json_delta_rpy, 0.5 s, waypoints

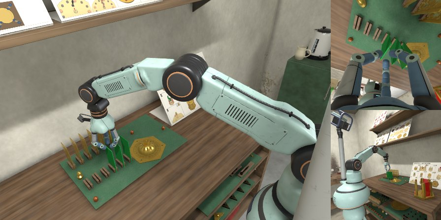R 617 251 959, 0 0 -100, 1 -100 0, 18, tips 0 -17 147, 15 8 146, -14 9 147. Base. Camera -53 526 1587, 61 -55 -57, -69 -72 -5

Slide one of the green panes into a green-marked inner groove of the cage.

{"arm": {"position": {"x": 1.1, "y": -0.5, "z": -19.1}, "rotation": {"roll": 0.0, "pitch": 0.1, "yaw": -0.2}, "grip": 0.02, "thumb": {"thumb_x": 0.0, "thumb_y": 8.6, "thumb_z": 0.1}, "index": {"index_x": -6.3, "index_y": -4.2, "index_z": 0.2}, "middle": {"middle_x": 7.4, "middle_y": -4.8, "middle_z": 0.2}}, "base": {"forward": -0.2, "left": 0.2, "turn_left": 0.0}}
